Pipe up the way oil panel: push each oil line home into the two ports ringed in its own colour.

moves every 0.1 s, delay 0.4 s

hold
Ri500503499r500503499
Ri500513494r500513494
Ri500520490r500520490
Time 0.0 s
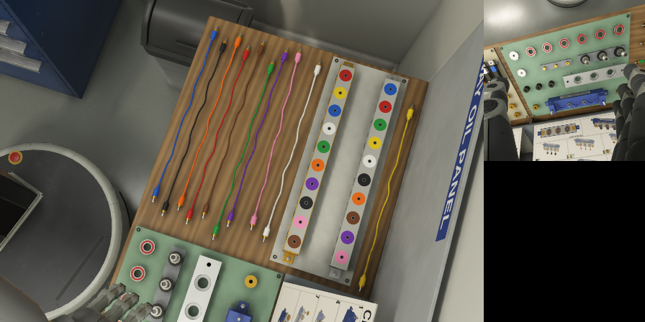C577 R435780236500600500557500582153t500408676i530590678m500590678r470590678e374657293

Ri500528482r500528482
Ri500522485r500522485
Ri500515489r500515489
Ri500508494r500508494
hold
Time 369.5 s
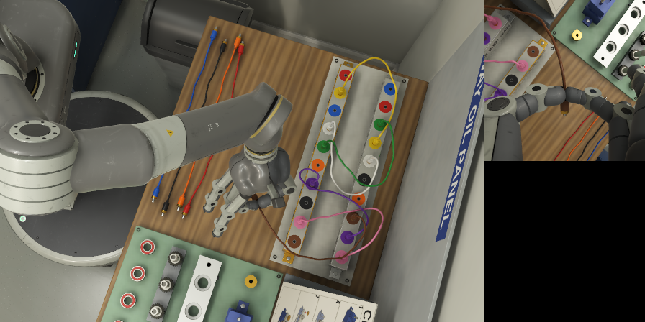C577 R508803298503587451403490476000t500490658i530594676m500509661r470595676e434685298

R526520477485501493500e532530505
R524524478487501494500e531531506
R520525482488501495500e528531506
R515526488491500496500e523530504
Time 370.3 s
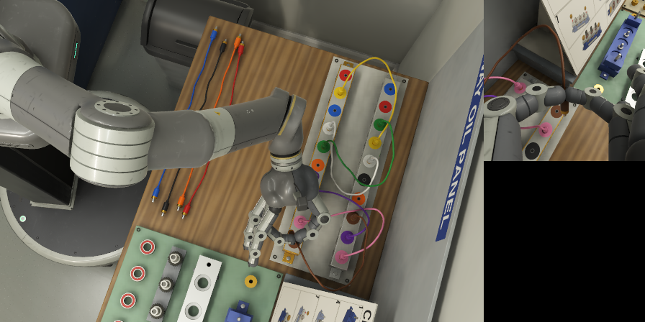C577 R526814281513559421402498482000t500490658i530594676m500509661r470595676e457703306

R499519500
R499513500
R500505500
hold
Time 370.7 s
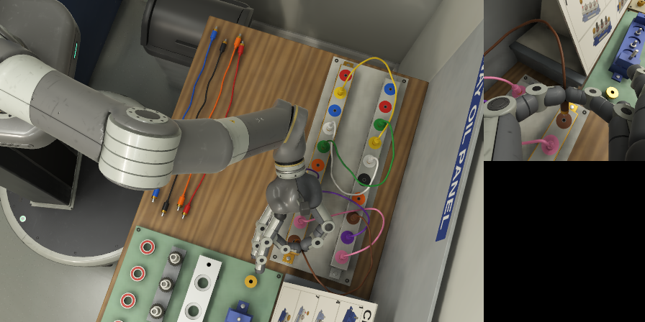C577 R528825280515556418402500482000t500490658i530594676m500509661r470595676e462712306

hold
hold
R499503500
R499507499e501507497
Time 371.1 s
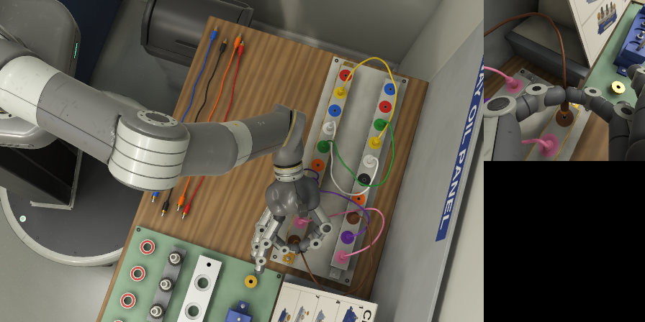C577 R528830280515556418402500482000t500490658i530594676m500509661r470595676e464714306

R500507499e501508497
R501505499
R500504500
R499504501
R499502503
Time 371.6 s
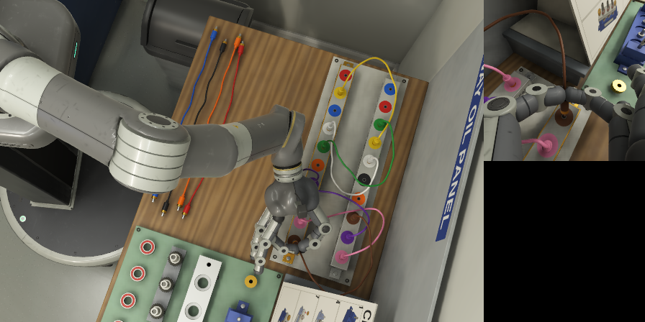C577 R528832279515556418402500482000t500490658i530594676m500509661r470595676e464716305

R499500505
R498500506
R498500507
R498500507
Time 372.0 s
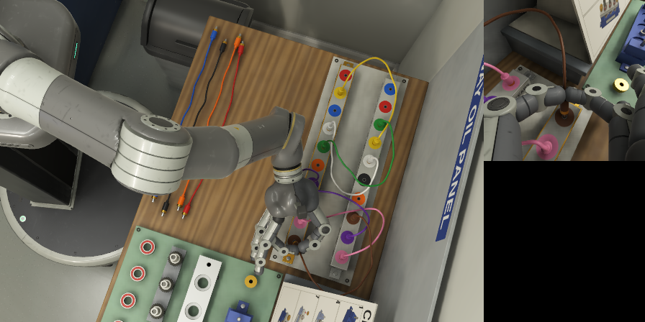C577 R528833279515556418402500482000t500490658i530594676m500509661r470595676e464717306

R498501507
R498502507
R497502508
R497503508
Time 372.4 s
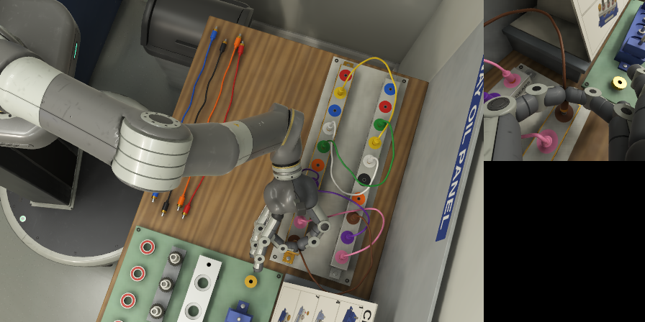C577 R528832282515556418402500482000t500490658i530594676m500509661r470595676e465716307

R497504507
hold
hold
hold
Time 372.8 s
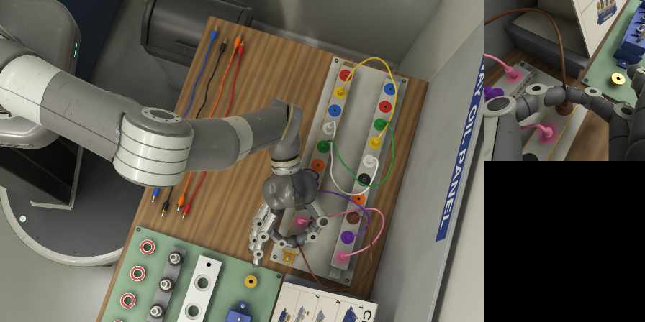C577 R527832284515556418402500482000t500490658i530594676m500510661r470595676e465715308

R499506501
R499510501
R499513502e503510498
R499513501e502511496
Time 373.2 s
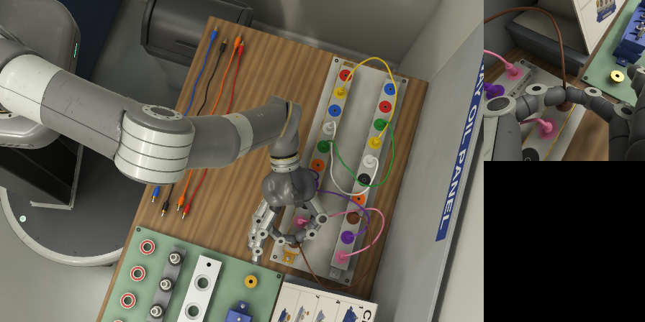C577 R527832285515556418402500482000t500490658i530594676m500510661r470595676e466715309

R498511502e502508499
R498511502
hold
hold
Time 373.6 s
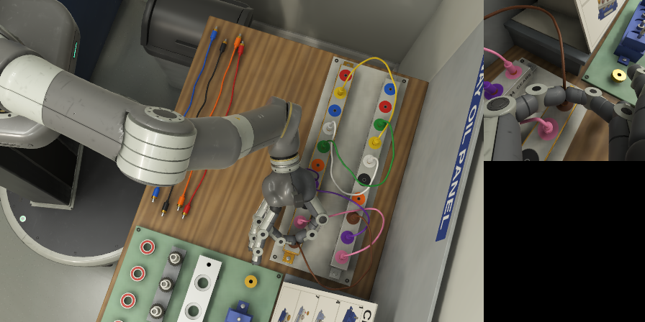C577 R527834285515555418402500482000t500490658i530594676m500510661r470595676e466718308

R498507501
R499503501i500501500
R499502501t500505497i500508496m500489493r500508496
Rt500497499i500517491m500500497r500520489
R499502501t500491501i500522486m500507499r500522487
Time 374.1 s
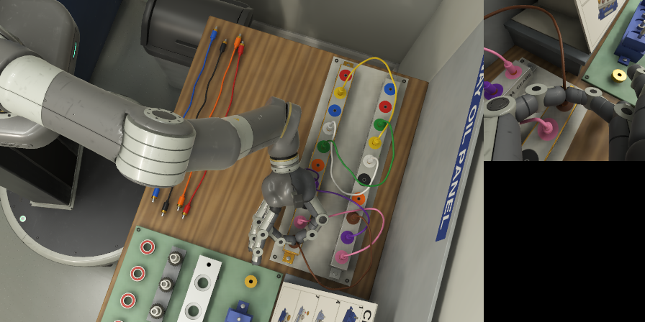C577 R527834285515555418402500482000t500489658i530594676m500510661r470595676e466717308

Rt500490501i500520486m500509499r500520487
Rt500492501i500515488m500509501r500514489
Rt500496500i500509493m500504501
Rm500501500
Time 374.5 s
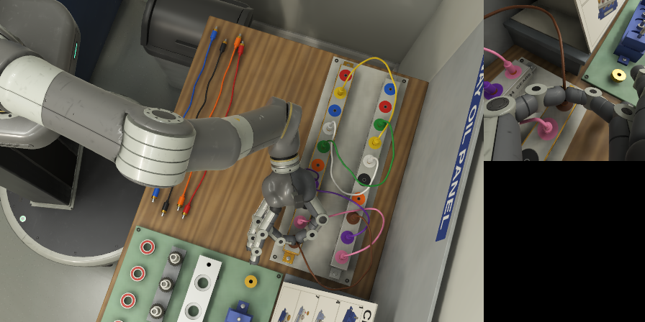C577 R527834285515556418402500482001t500487657i530609669m500511659r470611668e466717308

Ri500502498m500499500
hold
R500499501
R499492506
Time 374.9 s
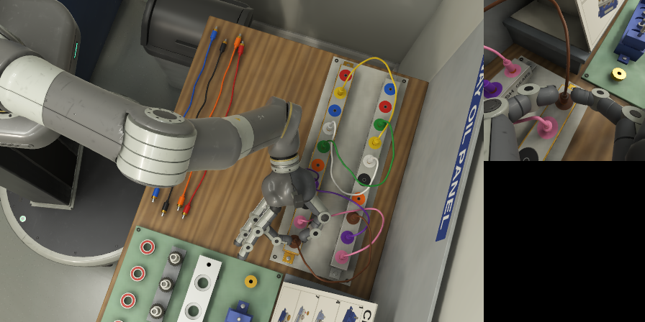C577 R527834285515556419402500482016t500480658i530624657m500519660r470624657e466717308

R497484513i500501500
R496476521t500501500e498481510
R495471527t500496500m500504500e497478513
R494469530t500488501m500512500e497475517
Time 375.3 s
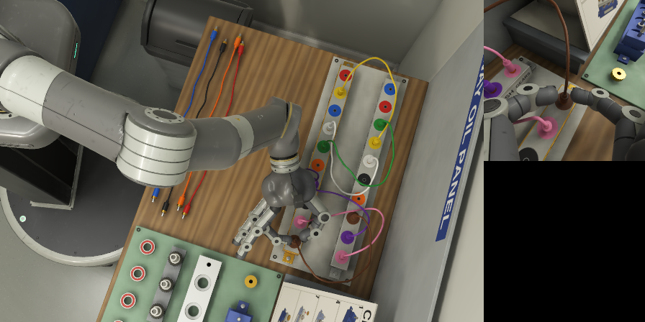C577 R527834285515556419402500482015t500479658i530624657m500518660r470625657e466716309

R494469531e496475518
R495468530e496476519
R495470528t500496500e495478518
R495476522t500499499e496483515
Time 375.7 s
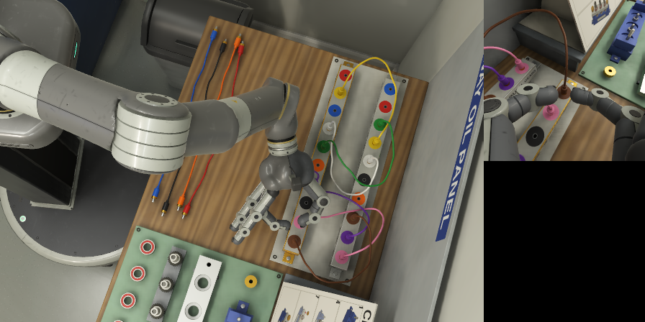C577 R525822295515556419402500482018t500478658i530625656m500519660r470625657e464706314

R497484515e497489511
R499492507
R500498502
hold
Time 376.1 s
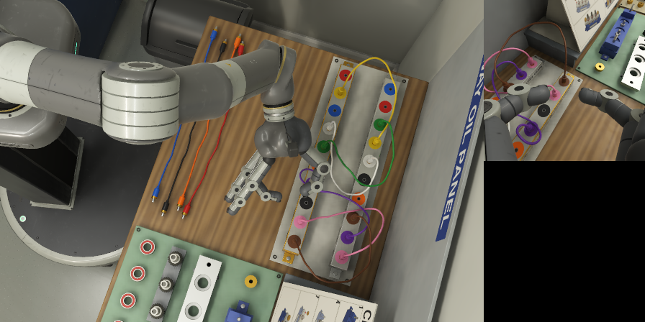C577 R523809308515556419402500481038t500468658i530625657m500530660r470625657e462696322

hold
R498500508503502501500t500505500m500496500
R496499517507503501500t500512500m500488500
R494498525511505502500t500503499i500499501m500496498r500498501e495494498
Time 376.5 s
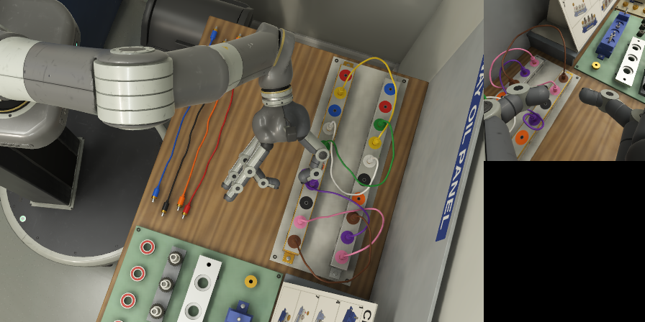C577 R522806311515556419402500482038t500468658i530625657m500530660r470625657e461694323

R492499531514507503500t500501500i500499500m500498500r500499500e494494496
R492500535516507503500t500501500m500495500e495495496
R492500538517507503500i500501499m500496501r500502499e495496495
R491502540517507503500t500503500m500495500e497499496
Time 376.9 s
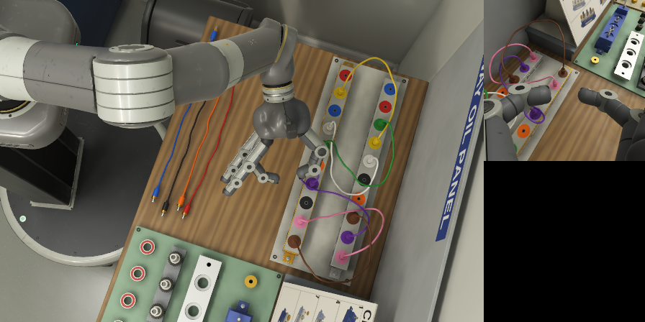C577 R520805318510564424401500487024t500475658i530625657m500522660r470624657e460692323

R490505542517507503500t500504500e499502496
R489508544516508503500t500504500e502505496
R489511545516507503500t500500499i500502498m500498499r500499501e505508497
R489514545515506503500t500503498i500499501m500492497r500497503e507510497
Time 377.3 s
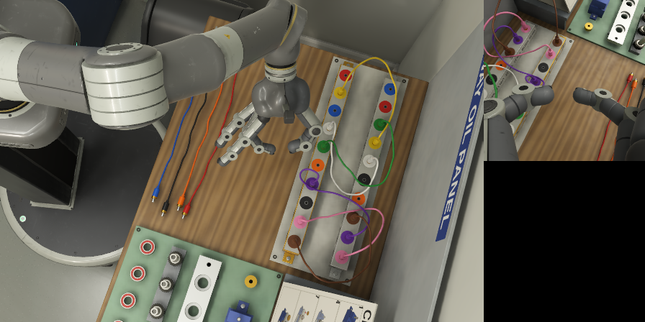C577 R517806333501579439400498496021t500475658i530621661m500520660r470625656e458691322

R489515544514506502500t500501499i500502498m500498499r500499500e508512498
R489516545514506502500t500504499i500499500m500494498r500497502e508514498
R489516545513506502500t500501501i500503497m500504502r500502498e509516498
R489516544513506502500i500504496
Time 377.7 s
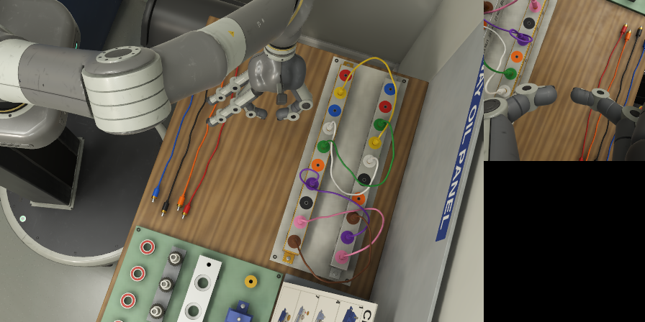C577 R512811356492592462400494507015t500478657i530622659m500516659r470625657e460694321

R489516544514505503500i500503497
R489516544514505503500i500503497e509520496
R489516544514506502500i500503497e510522496
R489516542513506502500i500503497e509521496
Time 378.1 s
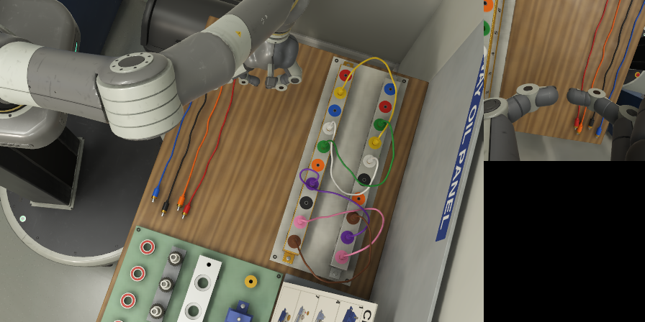C577 R507818376486597481402489514013t500480657i530620661m500516659r470624657e465700322

R489515539512505502500i500503497e508521497
R492511530510504501500i500503497e506517497
R495507520507502500500i500503497e504512497
R497504509
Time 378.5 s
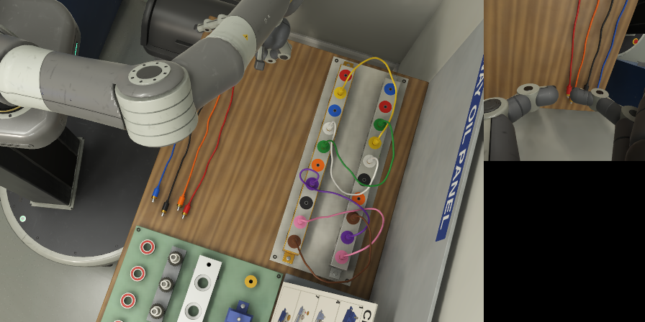C577 R502825396482598502404482520015t500480658i530618662m500518660r470625656e469709321

Ri500505496
hold
hold
R499508495i500505496
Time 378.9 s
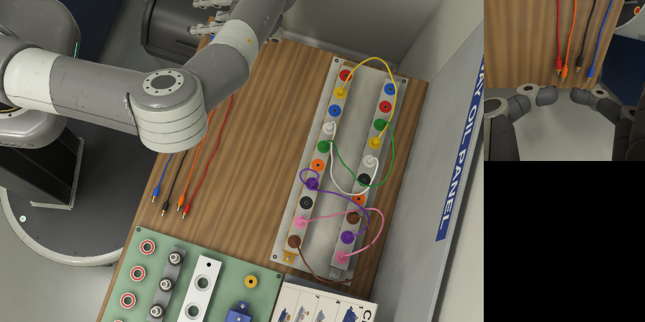C577 R499829406481597513405479521015t500480658i530616664m500518660r470625656e471714321

R498518490i500505496
R498526485
R497530483
R497529485e501519489
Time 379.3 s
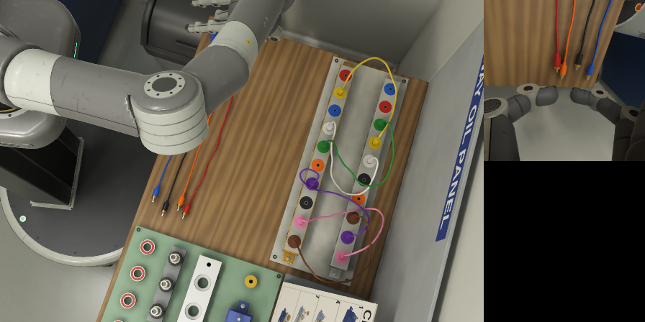C577 R499829406481597513405479521015t500480658i530621661m500518660r470625656e471715320

R498525489500500500500
R499519494
R500513499
R500507500
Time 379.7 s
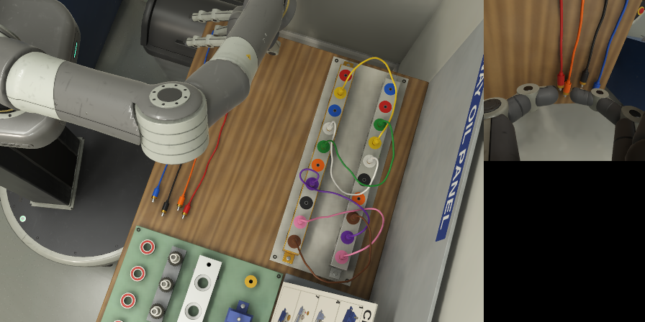C577 R498841399481597513405479521015t500480658i530624657m500518660r470625656e472722316

hold
hold
Rt500504500m500496500
Rt500505500m500495500
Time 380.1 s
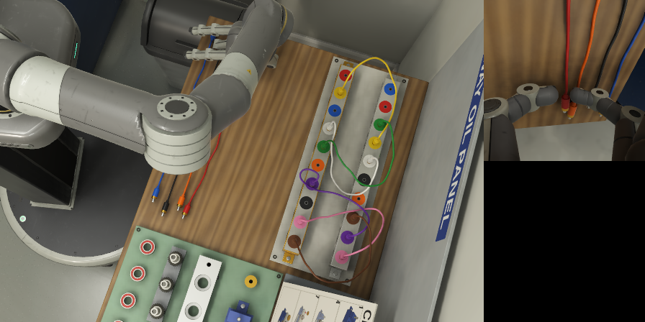C577 R498849397481597513405478521015t500480658i530625657m500518660r470625656e473726316

Rm500495500
Rt500504500m500495500
Rt500504500m500495500
Rm500495500
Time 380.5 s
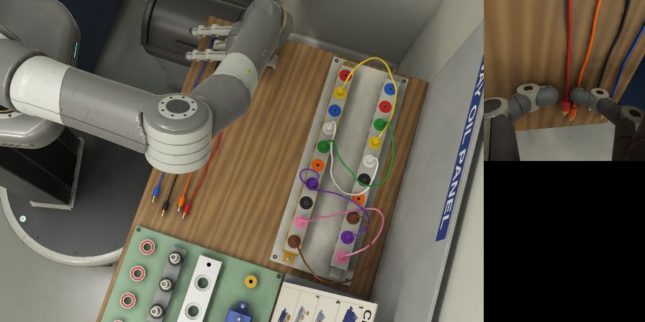C577 R498849397481597513405479521010t500482658i530625657m500515660r470625656e473726316

Rt500504500m500495500
Rt500504500m500495500
Rt500504500m500495500
R500498500t500501499m500498499r500499501
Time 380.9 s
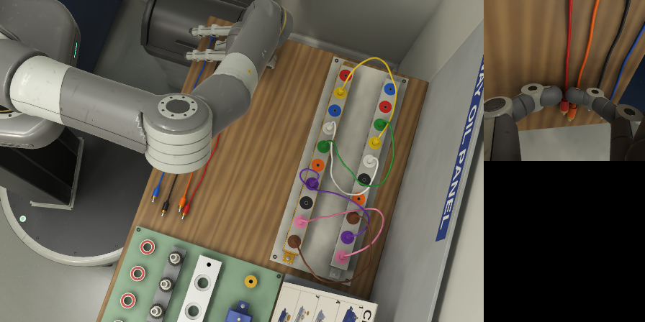C577 R498849397481597513405479521000t500486658i530625657m500509660r470625656e473726316

R500496500t500505497i500496503m500492495r500496504
R500493500t500509494i500493506m500487491r500493506
R500489500t500510493i500493506m500484489r500493506
R500483500i500492506m500484490r500492506
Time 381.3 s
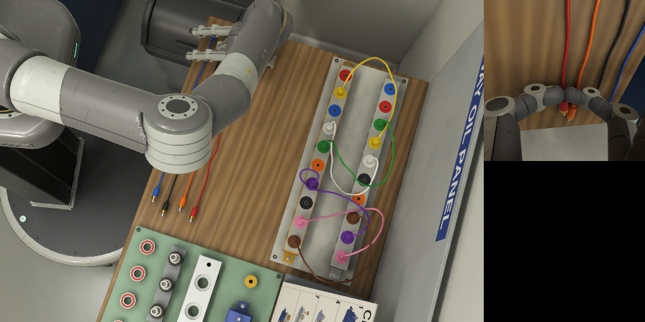C577 R498849397481597513405478521000t500488659i530625657m500507662r470625656e473726316

R500479500t500510494i500492506r500492506
R500479500i500492506r500492506e495490496
R500483500i500492505r500492505e496492497
R500490500i500492505r500492505
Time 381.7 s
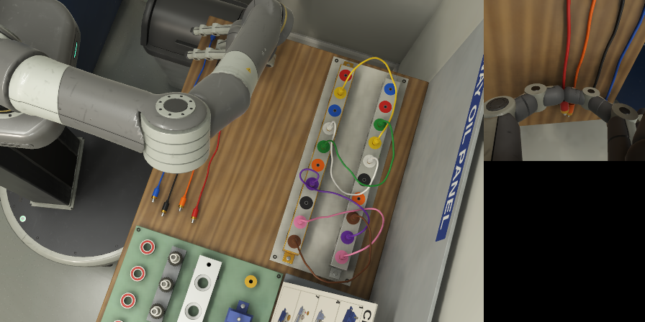C577 R498845397481597513405479521000t500488659i530618662m500507661r470619662e472722316

Ri500492505r500492505
Ri500492505r500492505
Ri500493504r500493504
Ri500496502r500496502
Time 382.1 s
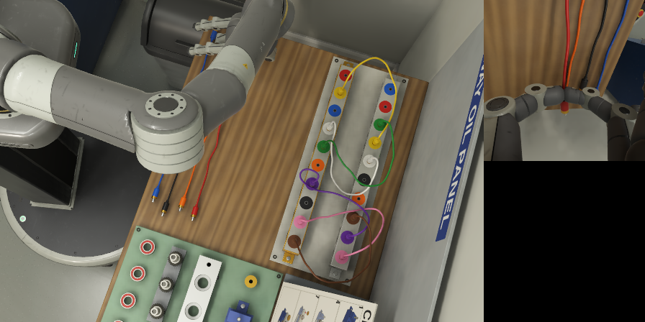C577 R498836397481597513405479521000t500488659i530607670m500507661r470608670e470718315

Rr500498501
Ri500498501r500498501
hold
Ri500498501
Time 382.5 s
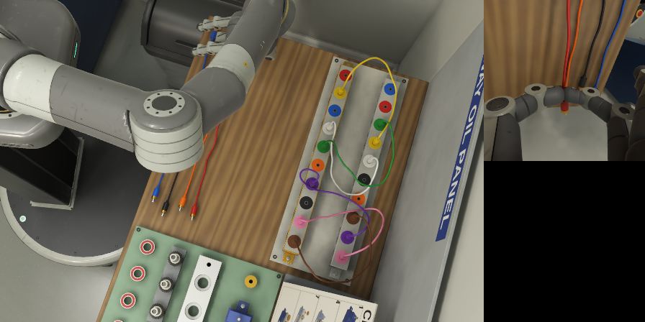C577 R498836397481597513405479521000t500488659i530600674m500507661r470600674e470718315

hold
Rr500499500
Ri500499500
Rr500499500
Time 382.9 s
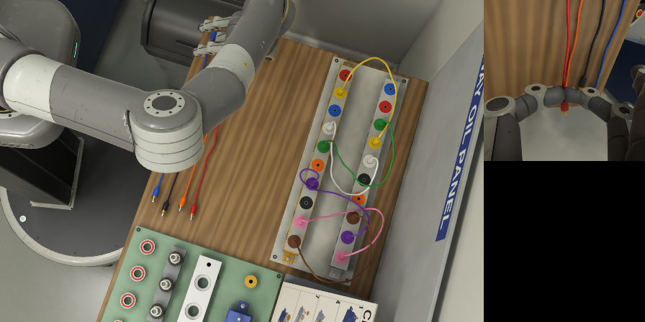C577 R498836397481597513405479521000t500488659i530598675m500507661r470598675e470718315

Ri500499500r500498501
Ri500498500
Rr500498501
hold
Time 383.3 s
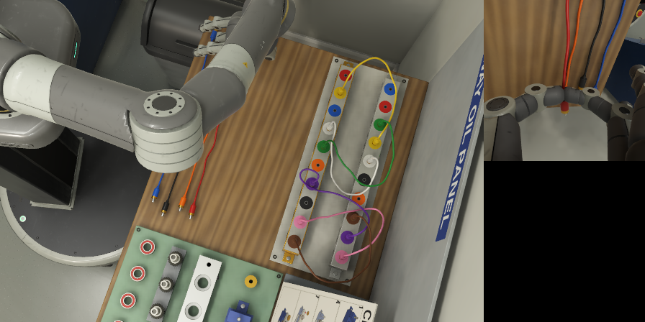C577 R498836397481597513405479521000t500488659i530596676m500507661r470597675e470718315

hold
hold
hold
hold
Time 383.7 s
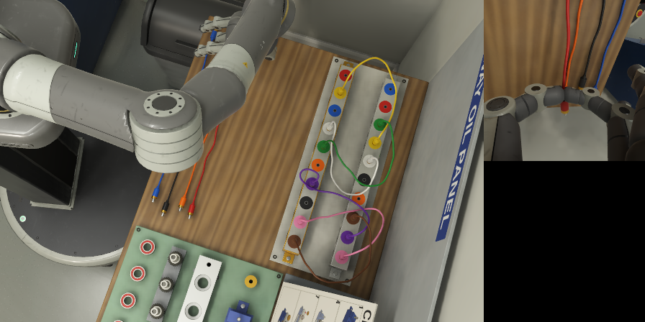C577 R498836397481597513405479521000t500488659i530594676m500507661r470595676e470718315

R509495497498497499500
R520491493495494498500
R531486489491492498500
R539483486489490497500e507493524
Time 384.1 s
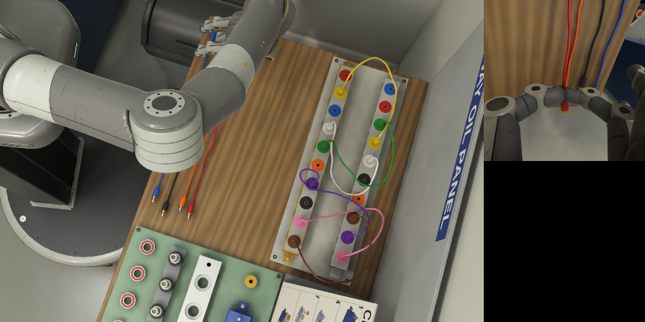C577 R498836397481597513405479521000t500488659i530594676m500507661r470595676e470718315

R543481485488489496500e507495525
R544481485487488495500e507495527
R544481485487488495500e507496527
R543481485487488496500e507500526
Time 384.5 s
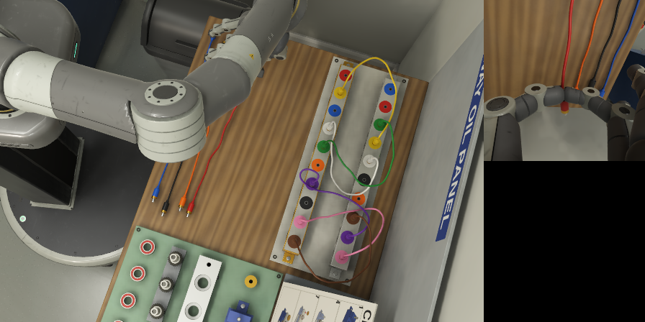C577 R508832393483599502402483513000t500488659i530594676m500507661r470595676e472715322

R544481484487488495500
R544482484487488495500
R543483484487488495500
R542485485487487495500
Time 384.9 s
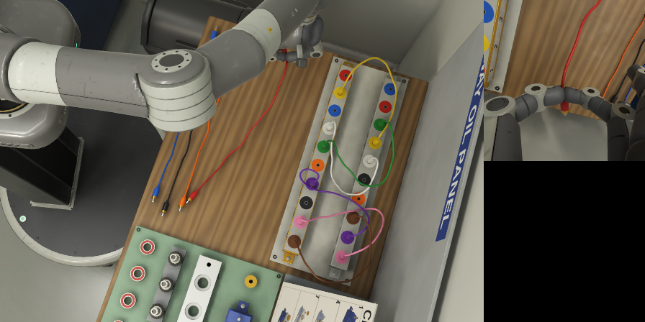C577 R528823386490598481401490498000t500488659i530594676m500507661r470595676e475714333

R540488484487487495500e506510519
R538489485486487494500e505512516
R536491485486488494500
R534494487487488495500
